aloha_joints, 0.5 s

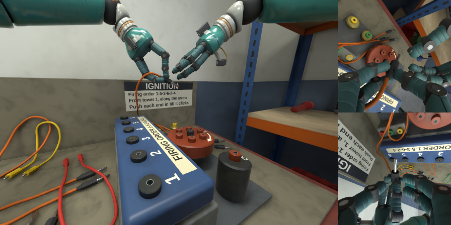R joints 89 59 -55 85 118 -62 -148, 568 -63 1117, 16 75 -65, -96 -4 -28, 26, tips 0 -22 145, 12 21 147, -12 21 147. L joints 94 36 -48 62 -72 84 -68, 569 -19 1101, -6 -64 -76, -40 -68 61, 2, tips 0 7 142, 12 -15 145, -12 -9 145. Torso joints 470. Base. Head -4 13. Camera 201 -7 1072, 97 -7 -23, -7 -100 0
[1.646, 0.626, -0.832, 1.086, -1.262, 1.466, -1.191, 0.01, 0.000, 0.007, 0.142, 0.012, -0.015, 0.145, -0.012, -0.009, 0.145, 1.549, 1.028, -0.955, 1.482, 2.059, -1.087, -2.585, 0.21, 0.000, -0.022, 0.145, 0.012, 0.021, 0.147, -0.012, 0.021, 0.147, 0.470, 0.000, 0.000, 0.000, -0.075, 0.234]

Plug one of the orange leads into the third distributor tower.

[1.646, 0.634, -0.831, 1.155, -1.266, 1.449, -1.142, 0.00, 0.000, -0.010, 0.133, 0.012, 0.001, 0.139, -0.012, 0.004, 0.138, 1.559, 1.051, -0.953, 1.467, 2.074, -1.139, -2.555, 0.21, 0.000, -0.022, 0.145, 0.012, 0.021, 0.147, -0.012, 0.021, 0.146, 0.470, 0.000, 0.000, 0.000, -0.075, 0.234]
